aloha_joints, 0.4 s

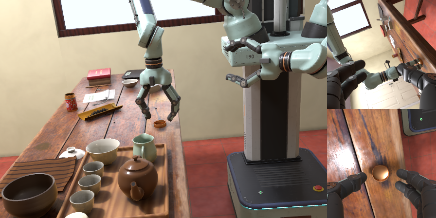R joints -100 -47 -127 109 -91 62 -78, 432 -557 47, 0 0 -100, 25 97 0, 65, tips 0 -45 177, 15 43 178, -15 43 178. L joints 0 88 42 68 -3 78 -154, 464 -293 222, -63 -77 -9, 28 -12 -95, 72, tips 0 48 177, 15 -46 178, -15 -46 178. Torso joints 533. Camera 1663 -469 507, -94 -5 -34, -2 100 -9
[0.001, 1.531, 0.735, 1.189, -0.049, 1.354, -2.690, 0.47, 0.000, 0.048, 0.177, 0.015, -0.046, 0.178, -0.015, -0.046, 0.178, -1.744, -0.814, -2.214, 1.905, -1.587, 1.077, -1.360, 0.43, 0.000, -0.045, 0.177, 0.015, 0.043, 0.178, -0.015, 0.043, 0.178, 0.533]

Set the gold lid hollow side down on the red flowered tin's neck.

[0.001, 1.531, 0.735, 1.188, -0.046, 1.352, -2.688, 0.47, 0.000, 0.048, 0.177, 0.015, -0.047, 0.178, -0.015, -0.047, 0.178, -1.740, -0.821, -2.220, 1.904, -1.595, 1.069, -1.357, 0.43, 0.000, -0.045, 0.177, 0.015, 0.044, 0.178, -0.015, 0.044, 0.178, 0.533]
